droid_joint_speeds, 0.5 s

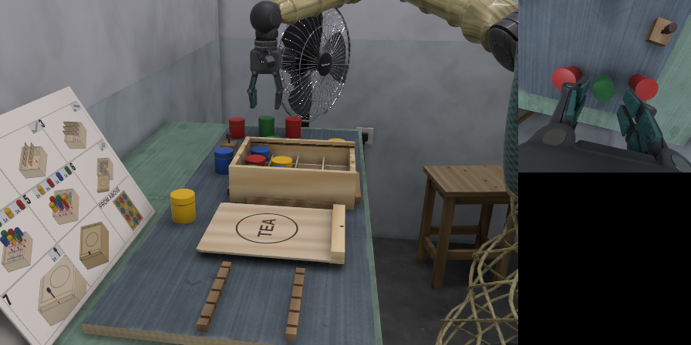R joints 148 73 25 110 -79 -78 -44, 621 -534 122, 0 0 -100, 95 -32 0, 57. Torso joints 596. Base. Camera 857 827 469, -14 -91 -38, -99 16 -1

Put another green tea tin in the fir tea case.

[-0.07, 0.00, -0.04, 0.01, -0.05, 0.10, 0.01, 0.49, 0.000, 0.000, 0.000, 0.000]
